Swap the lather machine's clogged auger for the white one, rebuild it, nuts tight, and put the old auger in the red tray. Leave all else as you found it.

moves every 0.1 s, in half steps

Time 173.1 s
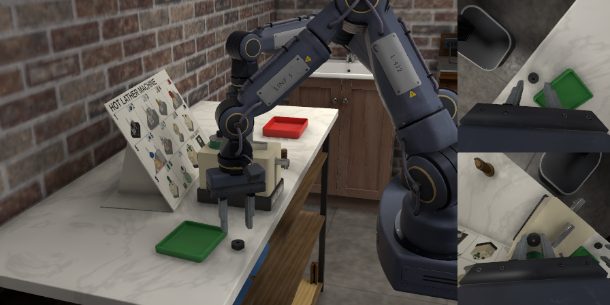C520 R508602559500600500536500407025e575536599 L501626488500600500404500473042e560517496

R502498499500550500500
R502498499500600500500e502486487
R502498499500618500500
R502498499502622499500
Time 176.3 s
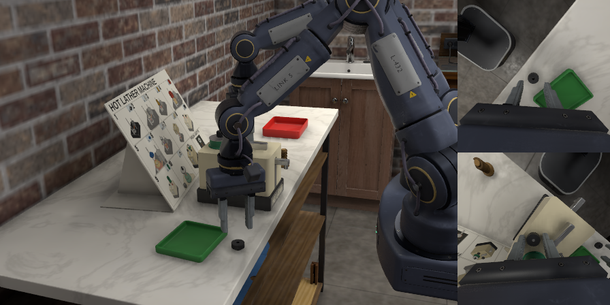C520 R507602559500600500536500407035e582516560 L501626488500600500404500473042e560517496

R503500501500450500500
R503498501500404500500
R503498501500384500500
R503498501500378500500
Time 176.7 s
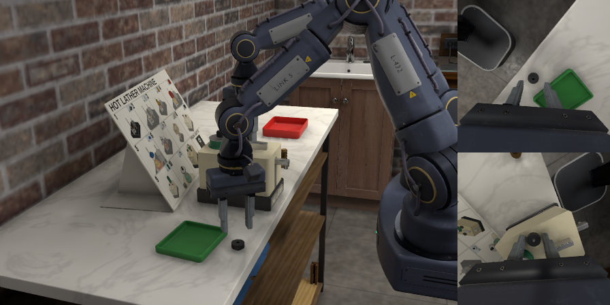C520 R508603559500600500582500442035e581517564 L501626488500600500404500473042e560517496

R502500499500378500500
R502498499500380500500
R503498501500382500500
R503498501500380500500
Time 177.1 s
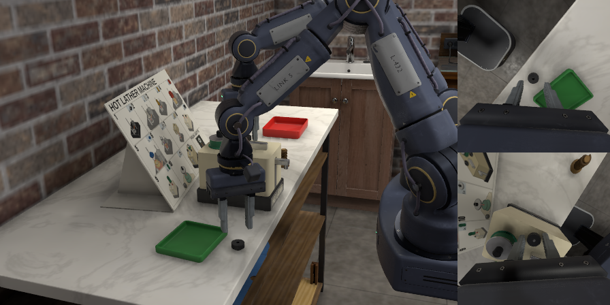C520 R508603559500600500596500528035e581518571 L501626488500600500404500473042e560517496

R502500499500380500500
R502498499500378500500e494512535
R503498501500382500500
R503500501500380500500
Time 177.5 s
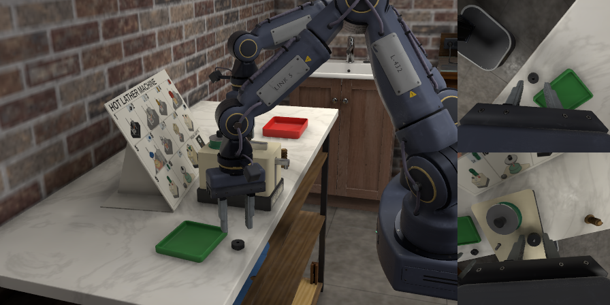C520 R508602559500600500539500592035e580520578 L501626488500600500404500473042e560517496

R502500499500378500500
R502498499500378500500
R502498499500380500500
R502500499500380500500
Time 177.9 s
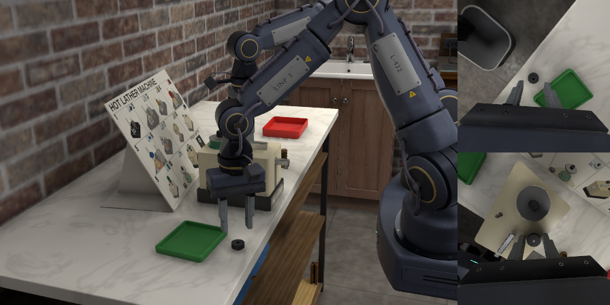C520 R508602559500600500452500588035e579523583 L501626488500600500404500473042e560517496

R502500499500378500500
R502498499500378500500
R502498499500378500500
R502498499500380500500
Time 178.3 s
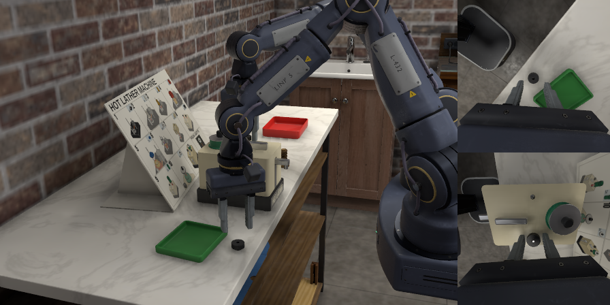C520 R507603559500600500401500517035e578526588 L501626488500600500404500473042e560517496

R503500501500380500500e493522529
R503500501500380500500
R502500499500378500500
R502498499500378500500
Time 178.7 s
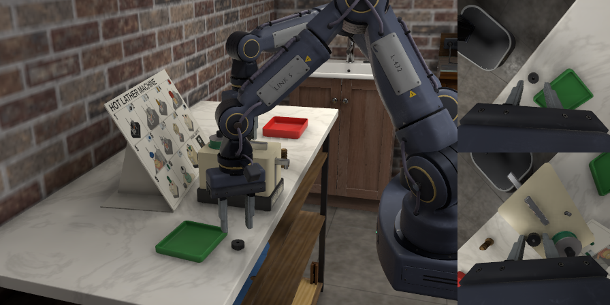C520 R508603559500600500426500433035e576530594 L501626488500600500404500473042e560517496

R502498499500382500500
R504498498498378501500
R502498499498380501500
R502500499500388500486e489528522
